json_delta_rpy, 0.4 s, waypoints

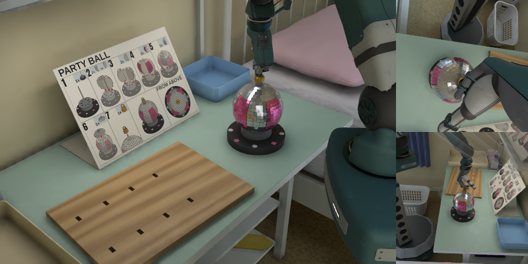R 255 -526 231, 14 -59 -80, -18 78 -60, 34, tips 15 -12 123, 20 38 111, 6 36 101. Base. Camera 351 734 833, 5 -84 -55, -100 -5 -1

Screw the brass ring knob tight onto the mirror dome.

{"arm": {"position": {"x": 0.6, "y": -0.6, "z": -11.9}, "rotation": {"roll": 0.0, "pitch": 0.0, "yaw": -0.1}, "grip": 0.37, "thumb": {"thumb_x": 0.1, "thumb_y": 0.4, "thumb_z": 0.0}, "index": {"index_x": -0.2, "index_y": 2.8, "index_z": 1.5}, "middle": {"middle_x": 0.0, "middle_y": 0.1, "middle_z": 0.0}}}
